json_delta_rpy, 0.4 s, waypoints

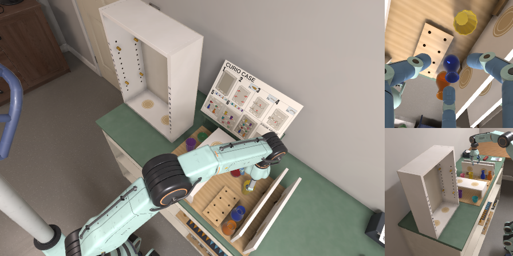R 512 -286 231, 0 0 -100, -17 -99 0, 51, tips 0 -33 147, 29 17 147, -29 17 147. Base. Camera 59 -261 1071, 50 29 -82, 59 -81 7

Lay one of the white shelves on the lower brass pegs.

{"arm": {"position": {"x": 0.0, "y": -0.8, "z": -0.2}, "thumb": {"thumb_x": 0.0, "thumb_y": 0.1, "thumb_z": 0.0}, "index": {"index_x": 0.3, "index_y": 0.5, "index_z": 0.0}, "middle": {"middle_x": 0.1, "middle_y": 0.0, "middle_z": 0.1}}, "base": {"forward": -11.7, "left": -61.9, "turn_left": 1.9}}
